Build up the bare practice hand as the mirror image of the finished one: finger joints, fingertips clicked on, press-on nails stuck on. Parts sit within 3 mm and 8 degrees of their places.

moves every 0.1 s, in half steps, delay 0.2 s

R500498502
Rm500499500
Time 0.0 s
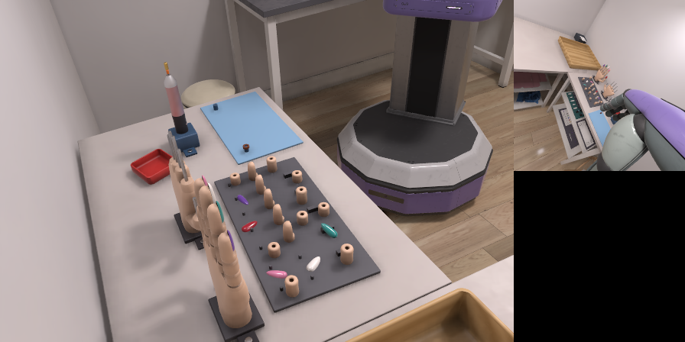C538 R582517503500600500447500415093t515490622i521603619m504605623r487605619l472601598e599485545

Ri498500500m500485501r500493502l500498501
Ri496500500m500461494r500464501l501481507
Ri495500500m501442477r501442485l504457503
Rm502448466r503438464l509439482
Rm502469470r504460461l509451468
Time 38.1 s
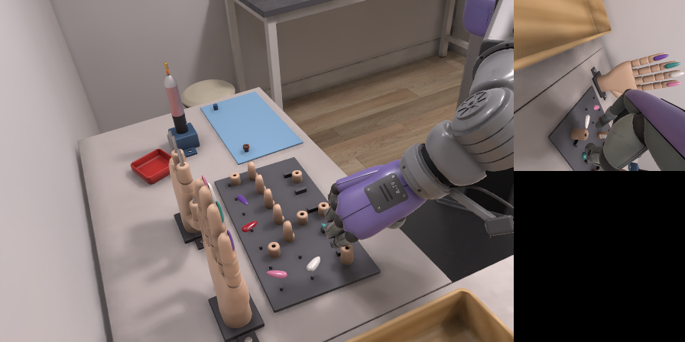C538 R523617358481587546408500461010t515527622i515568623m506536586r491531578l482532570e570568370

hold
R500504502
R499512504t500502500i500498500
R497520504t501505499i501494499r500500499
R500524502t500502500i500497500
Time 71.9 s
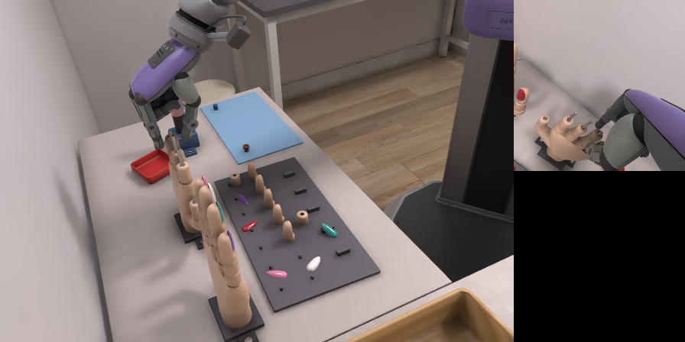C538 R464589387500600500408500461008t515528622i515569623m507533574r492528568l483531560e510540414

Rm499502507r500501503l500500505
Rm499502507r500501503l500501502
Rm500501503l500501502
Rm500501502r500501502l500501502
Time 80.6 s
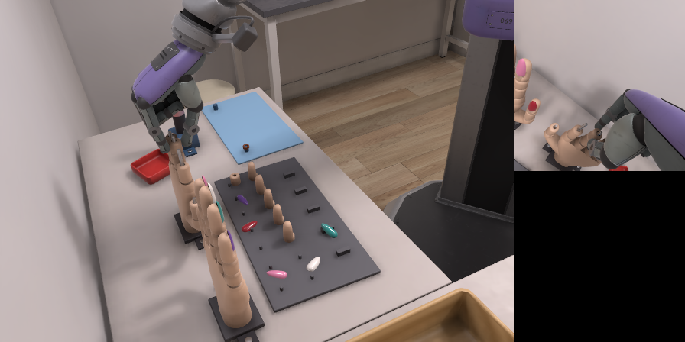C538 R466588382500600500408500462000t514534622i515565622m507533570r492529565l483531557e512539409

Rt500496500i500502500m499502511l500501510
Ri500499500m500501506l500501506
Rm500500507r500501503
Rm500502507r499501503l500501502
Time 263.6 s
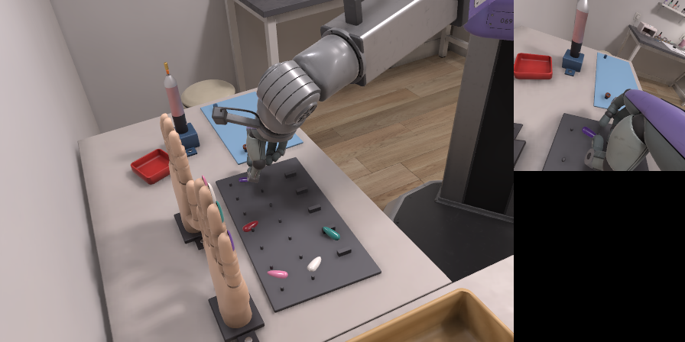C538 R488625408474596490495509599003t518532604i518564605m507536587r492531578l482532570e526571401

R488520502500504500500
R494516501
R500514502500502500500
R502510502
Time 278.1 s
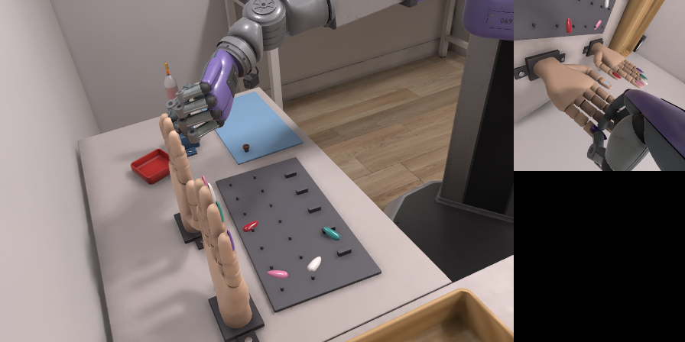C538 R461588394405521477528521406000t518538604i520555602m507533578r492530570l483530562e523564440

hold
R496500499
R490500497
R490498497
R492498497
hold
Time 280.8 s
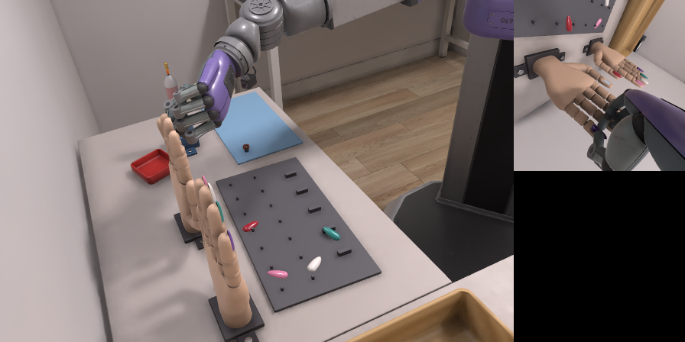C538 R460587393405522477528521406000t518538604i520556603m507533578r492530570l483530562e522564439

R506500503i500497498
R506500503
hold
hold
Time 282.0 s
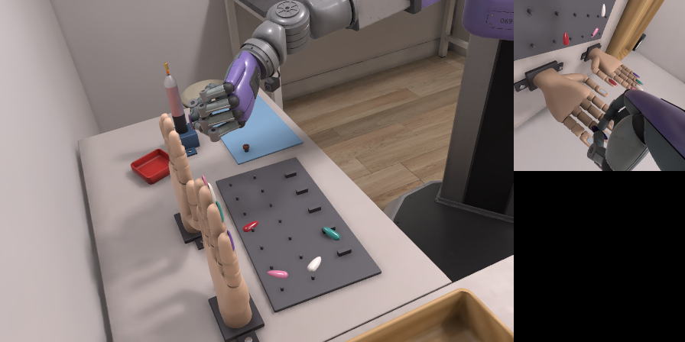C538 R470589396403518482522519404000t518538604i519556603m507533578r492530570l483530562e535567441

R559538495493516507500
R547534495493512505500
R546534493493512505500
R546540491493514505500
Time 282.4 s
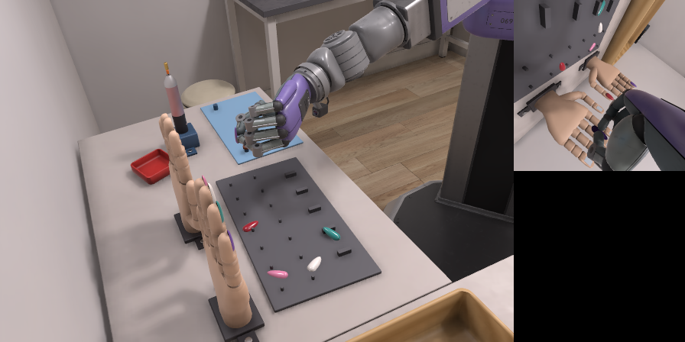C538 R485597395401512494508512401000t518538604i519556603m507533578r492530570l483530562e553577438

R546546491493516505500
R546550491491516507500
R542560492491518507500
R535566493491518507500
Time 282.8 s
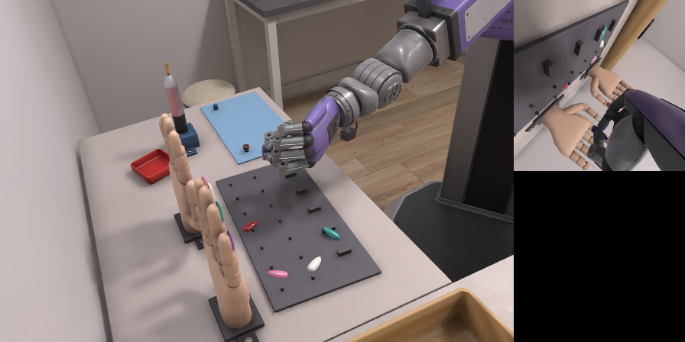C538 R495605394400508502499508400000t518538604i519556603m507533578r492530570l483530562e564586434

R521560497493514503500
R508544499t500502499
R502524502500502500500
hold
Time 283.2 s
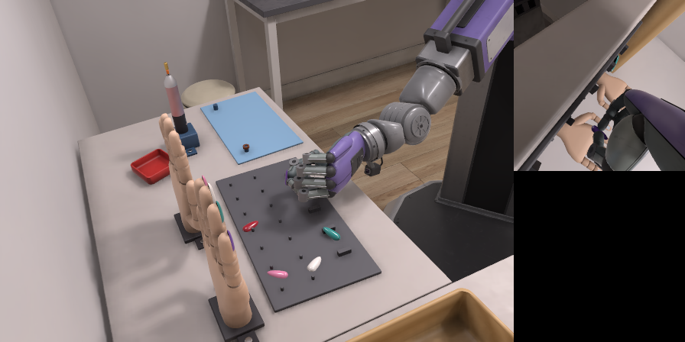C538 R502618393401504513487501401000t518538604i519556603m507533578r492530570l483530562e572599428

R500500500
hold
hold
hold
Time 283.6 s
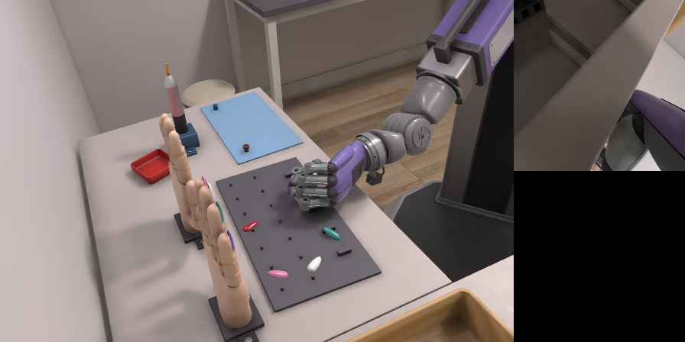C538 R502621393401504514486501401000t518538604i519555603m507533578r492530570l483530562e572602428

R502508502498500500500
R506516501
R512518500
R518512501t500501500
R524508502i500499500r500500499
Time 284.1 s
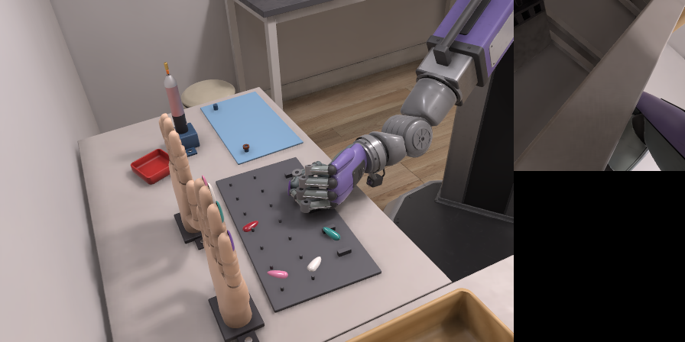C538 R503623393401504514486500401000t518538604i519555603m507533578r492530570l483530562e572603428

R528504500t500499500i500501500r500499500l501500500
R528500500r499500500l499500500
R528496500i500502500r500500499l499500500
R528490500t500496500i499505501m500501503r500501502l500500502
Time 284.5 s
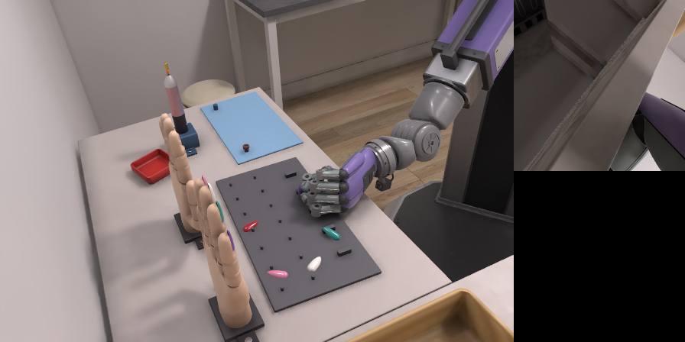C538 R507625393401504514486500401000t518537604i519555603m507533578r492530571l483530562e576605428

R524484502t500493500i499508502m500502504r500501503l501500504
R516474498t499492500i498509502m500503505r500501506l501500505
R509480497t499495500i499506501m500501503r500501503
R502490498500500502500m499501503r500501503
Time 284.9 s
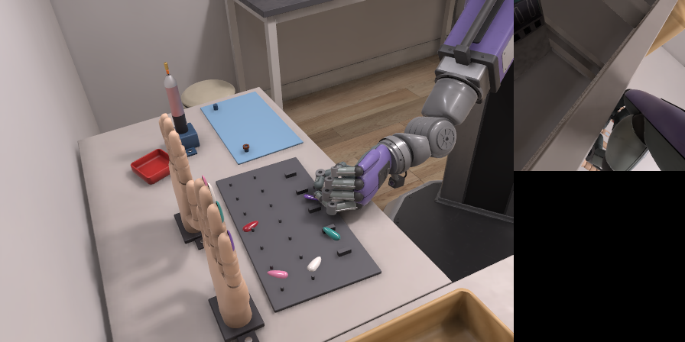C538 R513623393401504514486500401000t518534604i519560604m507534580r492530572l483530564e581603428

Rm499501502r499501502l500501502
Rm500501503
Rl500501502
Rm500500502
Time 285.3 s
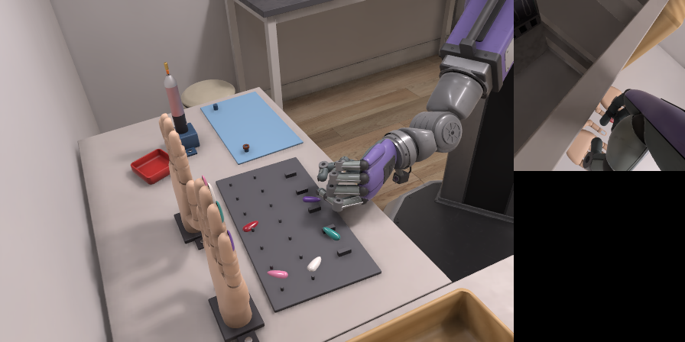C538 R514621392401504514486500401007t517529604i518566605m506536584r492531577l483530567e582601428

Rl500501502
hold
R498500502
hold
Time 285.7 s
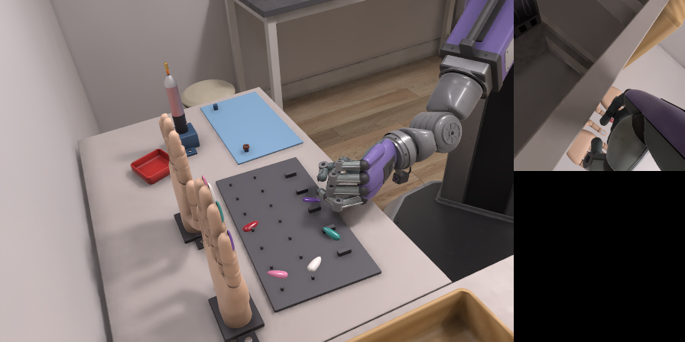C538 R514621392401504514486500401007t517529604i518566605m506536586r491532578l482531569e582601428

Rl500501501
R500498500
hold
hold
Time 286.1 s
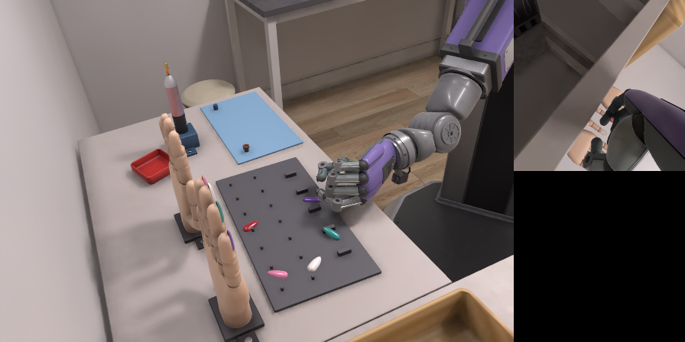C538 R514621392401504514486500401007t517529604i518566605m506536586r491532578l482532570e582602428

hold
hold
hold
hold
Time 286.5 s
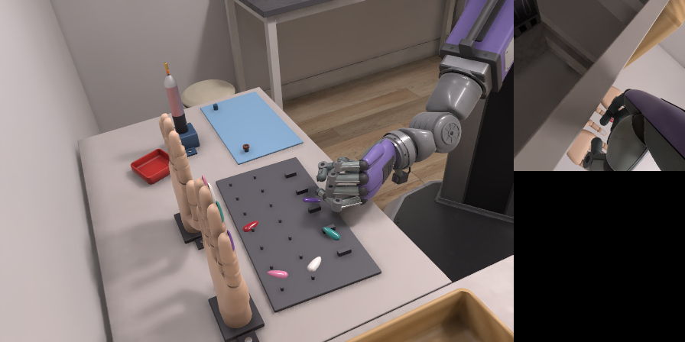C538 R514621392401504514486500401007t517529604i518566605m506536586r491532578l482532570e582601428

hold
R500498502498502500500i500501500
R498488500492508499500t500496500i500504500
R494474497486514498500t499493501i499507500
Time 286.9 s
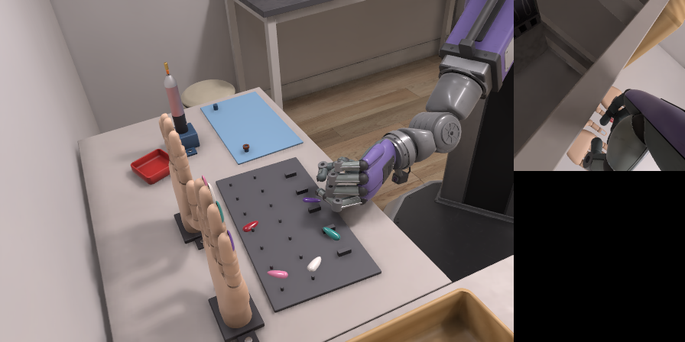C538 R514621392401504514486500401007t517529604i518566605m506536586r491532578l482532570e582601428

R493468495480520499500t499491502i499510500
R493468493476524498500t498489503i498511502
R493472493474528498500t498489506i498511507
R495476493474528498500t498488511i498511512
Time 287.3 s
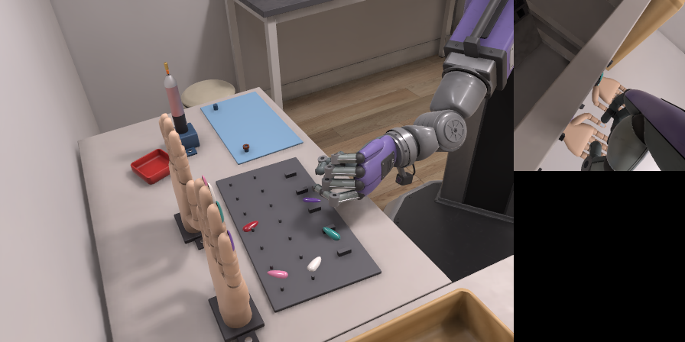C538 R513617392403506522477492403017t517523605i517573605m506536586r491532578l482532570e582599424

R495478493474528498500t499490513i499509514
R495480493474528498500t501494509
R495482493474528498500t500498504i500503504
R497484493472528498500t500499502
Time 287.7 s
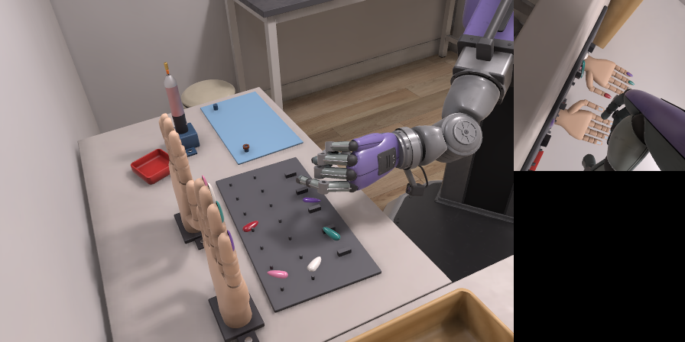C538 R512612391409514539459475412038t515508616i515587617m506536586r491532578l482532570e583597415

R495484493472528498500
R495486493474530498500
R497488495474530498500
R497490493474528498500
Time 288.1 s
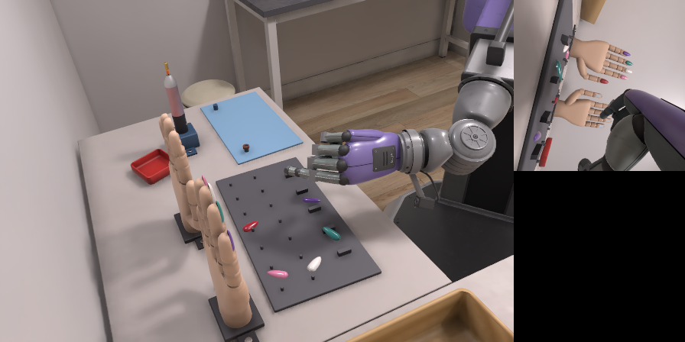C538 R511609390418524552443460428042t515506621i515590621m506536586r491532578l482532570e581594404

R497492495474528498500
R497492495474528498500
R497492495474528498500
R497492495474528498500
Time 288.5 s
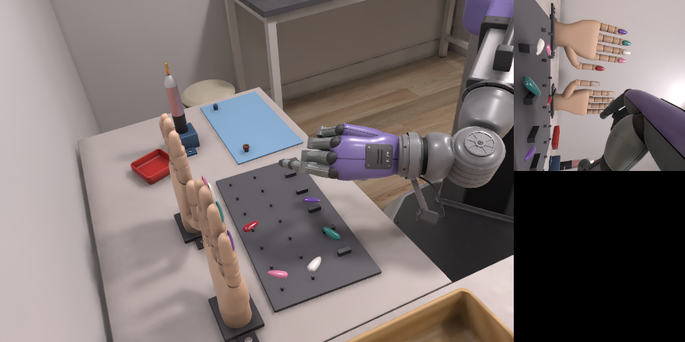C538 R511608389430536562429450450043t515505621i515590621m506536586r491532578l482532570e579591394

R497496495474528498500
R496496497474528498500
R496498497472528498500
R496498497472528498500
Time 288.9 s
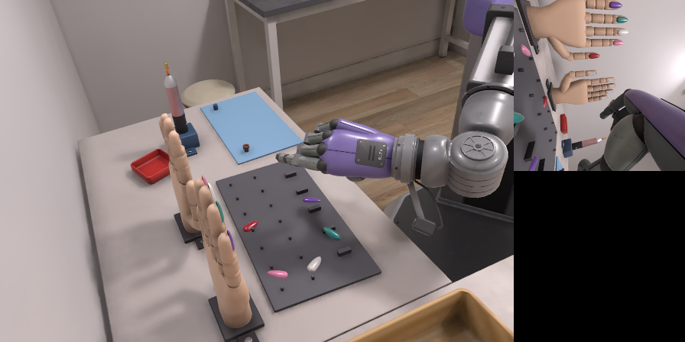C538 R511607388444550566421444475043t515505621i515590621m506536586r491532578l482532570e575588385

R498498498474528498500
R498498498474528498500
R498500498474528498500
R498502500474528496500
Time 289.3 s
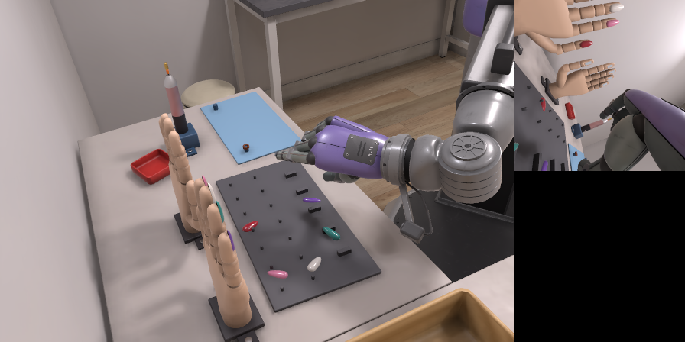C538 R511608387458563565418443502043t515505621i515590621m506536586r491532578l482532570e569583378

R498502500474528496500
R498502500472528498500
R498504500472528498500
R498504500474528498500
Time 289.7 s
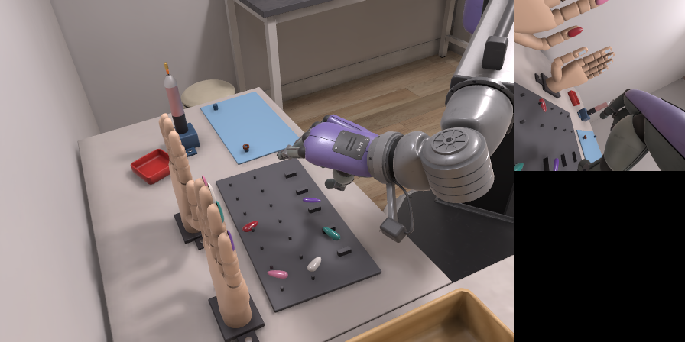C538 R511609386472575559420448528043t515505621i515590621m506536586r491532578l482532570e563578372

R498504500474528498500
R500504500474528498500
R500504502472528496500
R500506502472528496500
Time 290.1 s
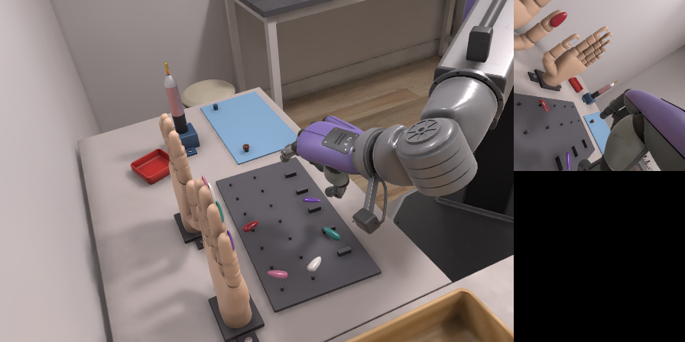C538 R511610385483586548427456553043t515505621i515590621m506536586r491532578l482532570e557574370

R500508500472528498500
R500506500474528498500
R500506502474528498500
R500508502472528496500
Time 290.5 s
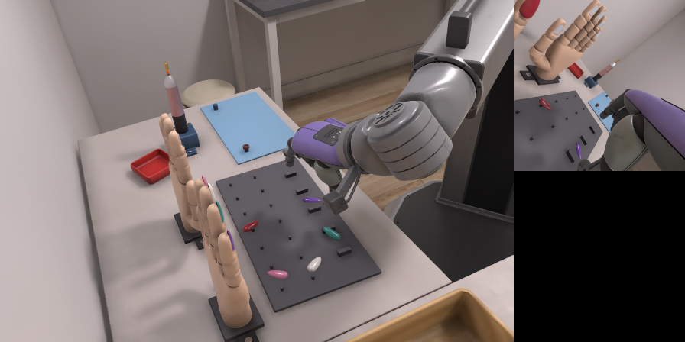C538 R512612385493594533439470574043t515505621i515590621m506536586r491532578l482532570e550569370

R502508502472528496500
R502508502474526498500
R502508502474526498500
R502508502472528498500
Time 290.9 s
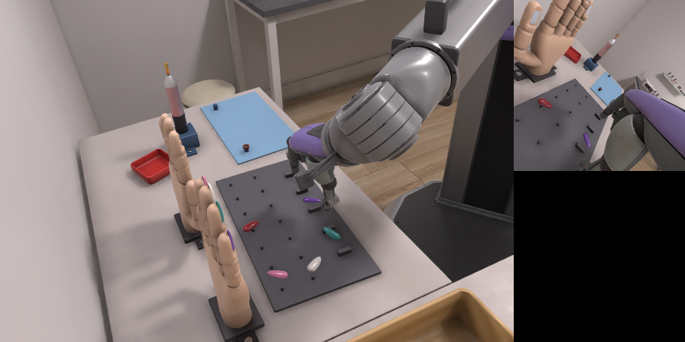C538 R512614384500599515455487588043t515505621i515590621m506536586r491532578l482532570e544565373

R502508500472528498500
R502510502474528498500
R502508502478524497500
R502506502482518497500
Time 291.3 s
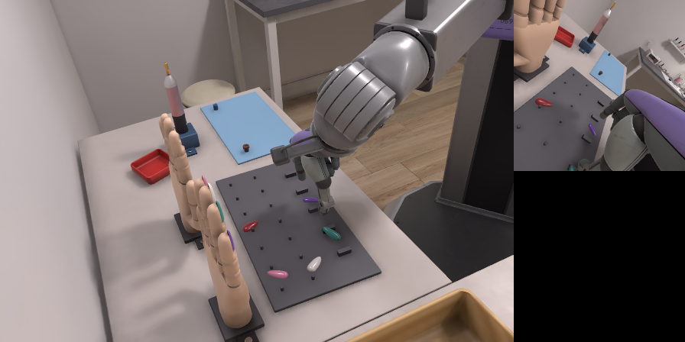C538 R513616383502600496473505596043t515505621i515590621m506536586r491532578l482532570e540563378

R502502502488510498500
hold
hold
hold
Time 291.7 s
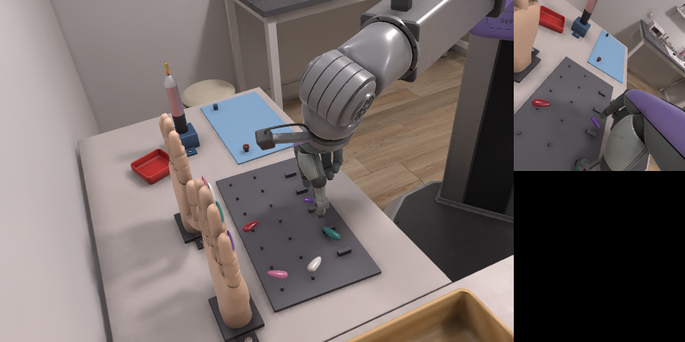C538 R513618383502598483487517598043t515505621i515590621m506536586r491532578l482532570e537562383

R500508502502498500500
R500520502
R502526502
R501524504
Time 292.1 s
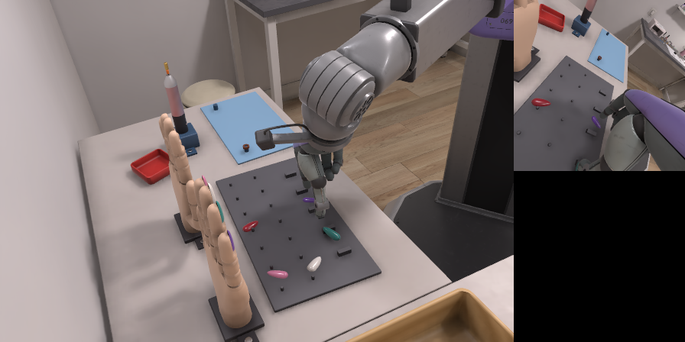C538 R513619383502598483486517597043t515505621i515590621m506536586r491532578l482532570e537562383

R502518502
R500512502
R500508502
R500504502
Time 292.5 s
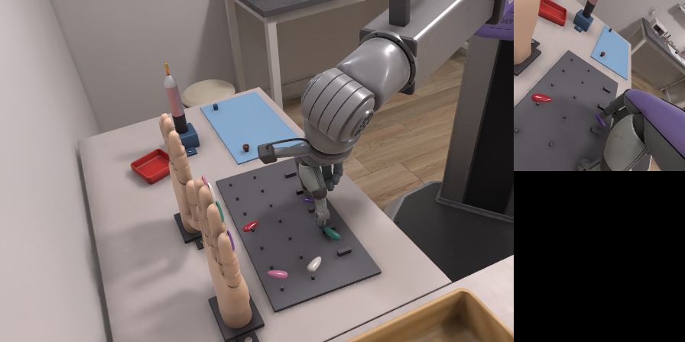C538 R513624383502599483486517598043t515505621i515590621m506536586r491532578l482532570e537566383

R498502500
R495502495
R489502492i501499500
R485500490
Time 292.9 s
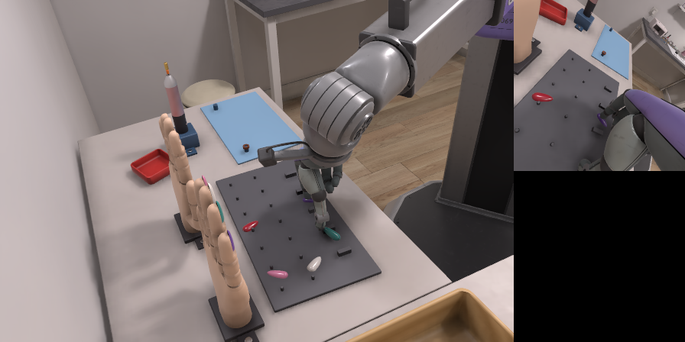C538 R513625383502599483486517598043t515505621i514590621m506536586r491532578l482532570e537567383

R483500489
R484500487
R486500488
R485500490
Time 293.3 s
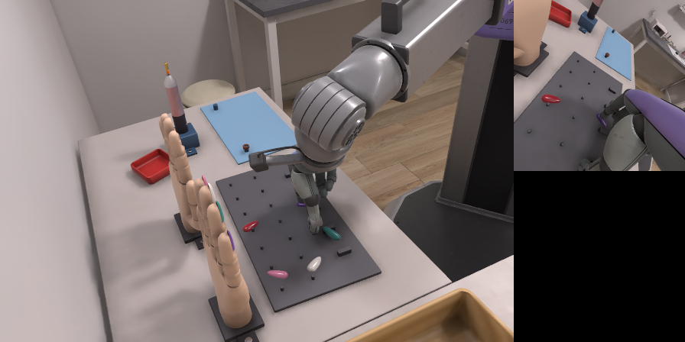C538 R510625381502599483486517598042t515505621i515590621m506536586r491532578l482532570e534568381

R485500490
R485500490
R490500488
R496500489
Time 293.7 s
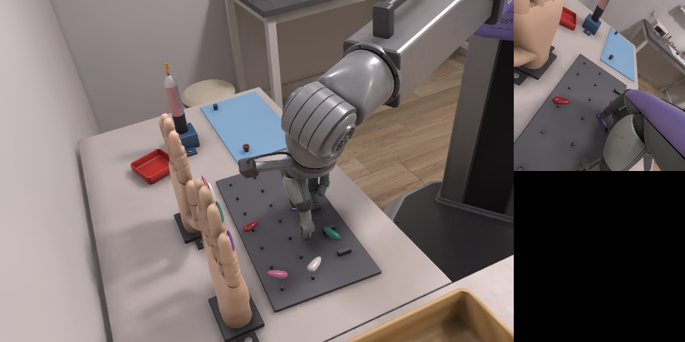C538 R507625378502599483486517598042t515505621i515589621m506536586r491532578l482532570e531568378

R499500494i500501500
hold
hold
R500492500500498502500t500500499i500499497
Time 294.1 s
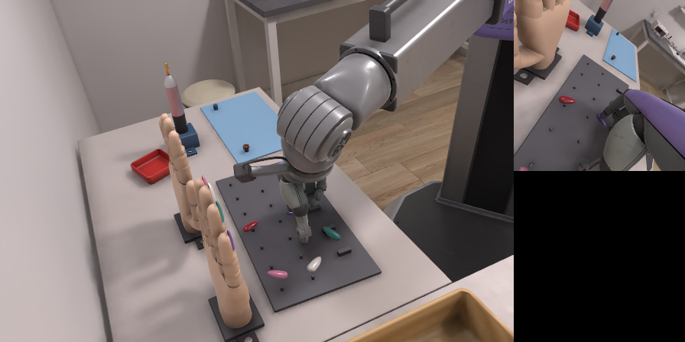C538 R506625376502599483486517598043t515505621i515590621m506536586r491532578l482532570e530568376

R500484500501496508500t500504492i500495492
R502482500502494516500t500508487i500492487
R504486503502492527500t501511487i501490486
R506490503501490533500t502510491i502490491
R508492503501486536500t502510494i502490496
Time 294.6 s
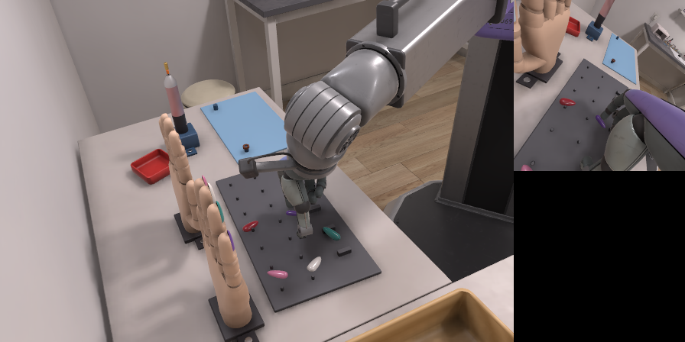C538 R506623376497599484483515597035t515510615i515585614m506536586r491532578l482532570e533566376

R506494501500484538500t501510497i501490499
R506494501500484538500t500510498i501490499
R506492501499482536500t500506500i500499500
R506492503499480536500t500500499i500499499m500499498r500499497l501500499
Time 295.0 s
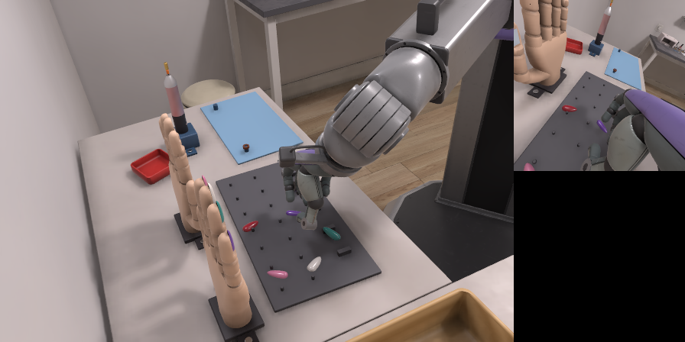C538 R506621376475595483471509595017t517523605i517572606m506536586r491532578l482532570e546569378

R504492503499478536500t500495500i500498500m500500501r500500499l500500501
R503492505499478534500t500498500i501495500m500500501
R503494505499476532500t500503500
R504494503499474532500i500497500
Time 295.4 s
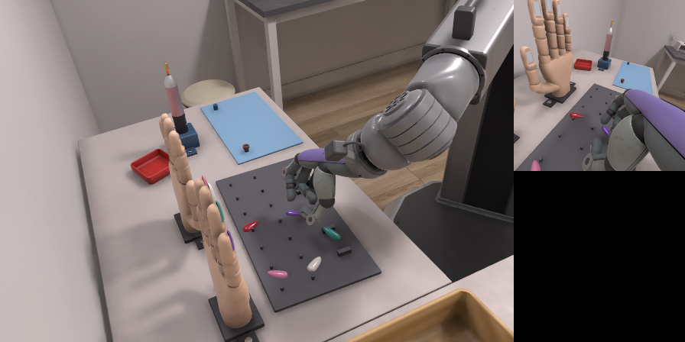C538 R506620376454586478457500590011t517526604i517568605m506536586r491531578l482532569e559574383

R504492503500472530500t500505500
R501490504498472530500t500504500
R501492506498470528500t500502500
R499492506498468526500t501500499i501496498m500500498r500499498l501500499
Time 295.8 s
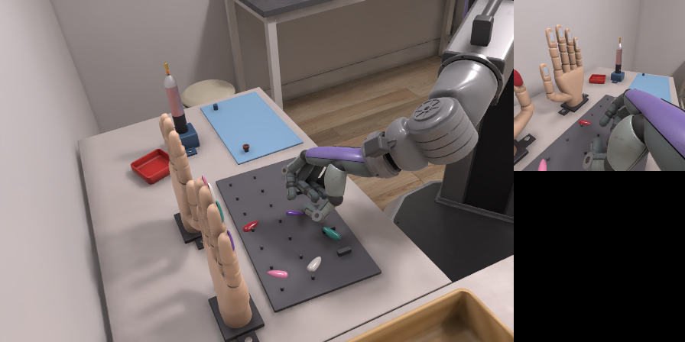C538 R506618376441574468442489581006t517529604i518564605m506536587r491532578l482532570e568580391

R499490504500466524500t500499500i500499500m500501500r500499500l501500501
R499490504501466522500t500500499i500499499l501500501
R499490504501464518500t500501500i500501500
R497488506502462516500i500501500
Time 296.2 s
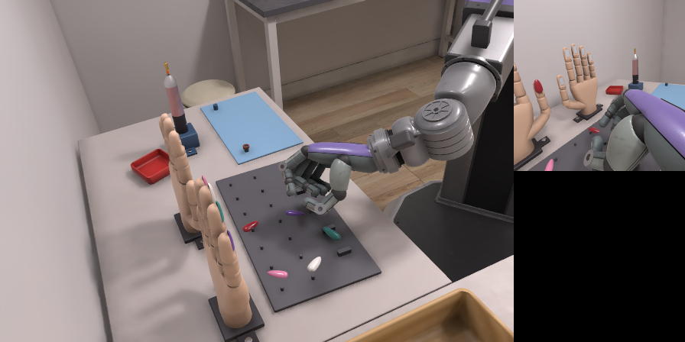C538 R506616376437563454429478566003t518531604i518562604m506536586r491531578l482532570e573585402

R497486504502462512500r500500499l500501500
R497486504504462511500
R495486503507462509500
R495486503509462505500
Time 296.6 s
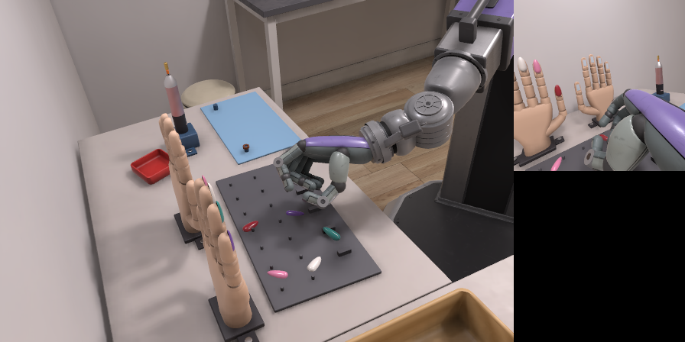C538 R506614376445557439417468545003t518532604i518563604m506537587r491531579l482532570e572588414

R495484503512460502500
R496482501514462500500
R496482501519464497500
R494480499521466495500
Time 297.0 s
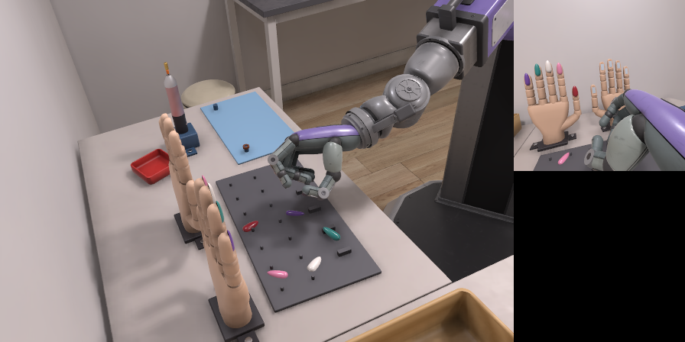C538 R505611376460559430409462519003t518532604i518563605m506537587r491531578l482532570e567585424

R494480497525470496500
R494480497529472494500
R496480497531476493500
R496482497533478493500
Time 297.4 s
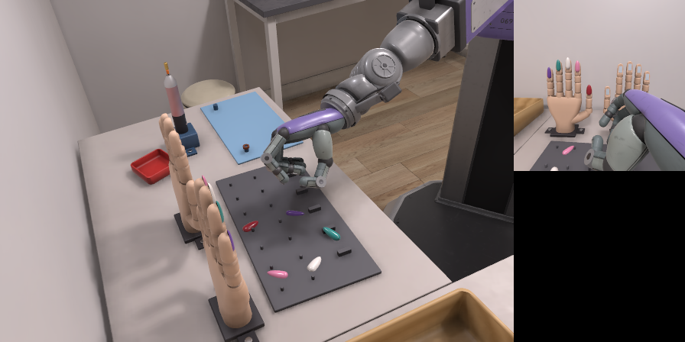C538 R505608376479570432407464491003t518532604i518563605m506537587r491531578l482532570e560578429

R497482495535482493500
R497484493537486493500
R499484494539490494500
R499484496539492494500
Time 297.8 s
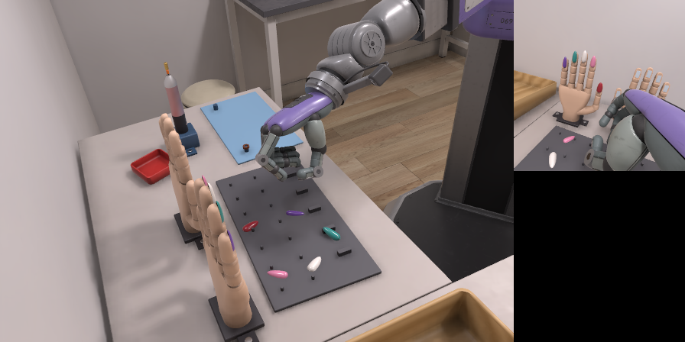C538 R505605376492585448409473469003t518532604i518563605m506537587r491531578l482532570e553567427

R499484496539496494500
R499486494539500494500
R499488494537502497500
R499490494533504499500
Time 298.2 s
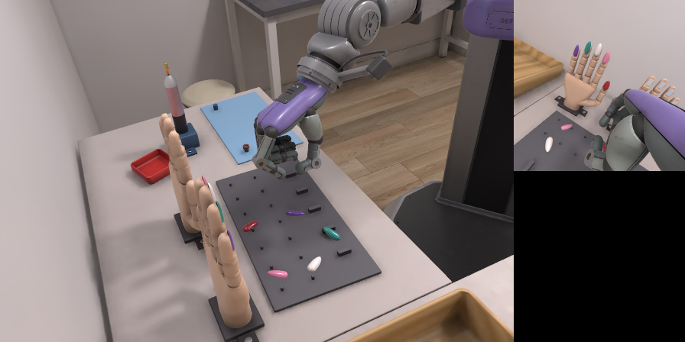C538 R505603375499596473410487459003t518532604i518563605m506537587r491531578l482532570e549557418

R501490496524504500500
R500494498516504498500
R502498502508508499500
R501502504502512500500
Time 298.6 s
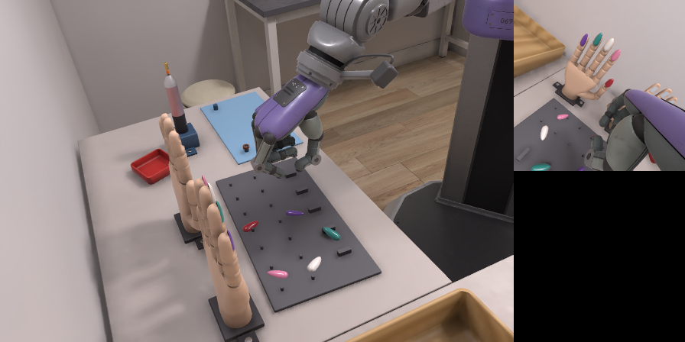C538 R504601375500600496409498460003t518532604i518563605m506537587r491531578l482532570e548551408

R503506505498518502500
R503508505496524501500
R501506504496518501500
hold
